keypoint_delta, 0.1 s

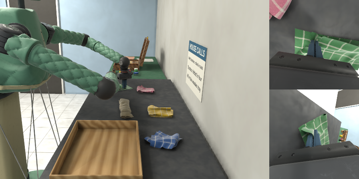R -238 560 1819, -37 65 67, -31 -76 56, 2. L -73 566 1918, 1 100 0, -88 1 -48, 3. Base. Camera 1431, 1 29 96, 100 -2 0

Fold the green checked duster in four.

R500500500499497503502503498 L501502501487500492513500507 B500500500
